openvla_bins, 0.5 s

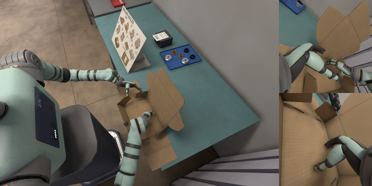R 45 166 820, 13 52 84, 44 -79 43, 70, tips 12 -3 104, 18 80 105, 3 80 105. L -25 9 800, 40 81 -44, -86 17 -47, 81, tips 13 11 103, 18 -89 104, 5 -89 105. Base. Camera 1589, -3 -50 -87

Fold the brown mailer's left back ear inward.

128 128 128 128 128 128 216 128 128 128 128 128 128 128 128 128 116 139 136 146 163 107 255 128 128 128 128 128 128 127 128 128 128 128 128
